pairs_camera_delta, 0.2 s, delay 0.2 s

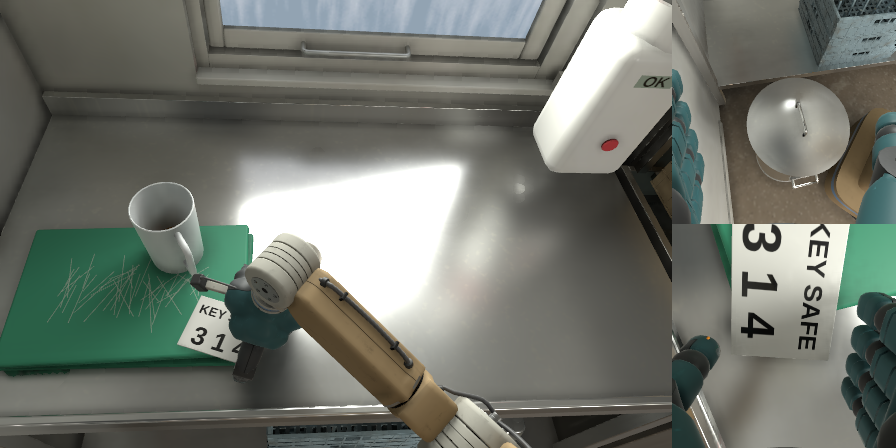R -140 187 817, -28 48 83, 20 -81 54, 116, tips 0 -72 181, 43 70 184, 14 70 184, -14 70 184, -43 70 184. L -450 685 522, 13 -23 96, 99 12 -10, 156, tips 0 97 180, 43 -93 183, 14 -93 183, -14 -93 183, -43 -93 183. Camera 851, 8 -58 -81

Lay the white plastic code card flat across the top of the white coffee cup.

R: position x=-8 y=+14 z=+17 rotation rx=+0.0 ry=+1.5 rz=+2.5 grip=+4 thumb thumb_x=+0 thumb_y=-2 thumb_z=-1 index index_x=+0 index_y=+1 index_z=+0 middle middle_x=+0 middle_y=+1 middle_z=+0 ring ring_x=+0 ring_y=+1 ring_z=+0 little little_x=+0 little_y=+1 little_z=+0 | L: rotation rx=-0.1 ry=+0.0 rz=+0.0
